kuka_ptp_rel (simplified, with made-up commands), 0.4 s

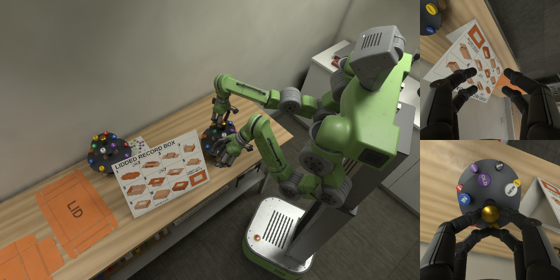R joints -20 11 81 15 51 -135 -15, 554 -22 228, 0 2 -100, 9 100 2, 21, tips 18 -18 146, 18 20 146, -18 5 141, -18 -5 141. L joints -9 -36 72 107 94 151 54, 439 238 310, 47 30 -83, -55 84 0, 46, tips 19 31 147, 18 -31 146, -18 -31 147, -18 31 146. Torso joints 764. Base. Camera 174 880 1324, 27 -55 -79, -88 -48 4

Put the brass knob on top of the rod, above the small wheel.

R: PTP_REL {A1 0.66, A2 -4.29, A3 3.50, A4 1.64, A5 0.78, A6 -1.95, A7 50.72}
R: GRIP(6.3)
L: PTP_REL {A1 0.03, A2 -0.06, A3 0.20, A4 -0.08, A5 -0.07, A6 0.10, A7 -0.12}
L: GRIP(45.9)
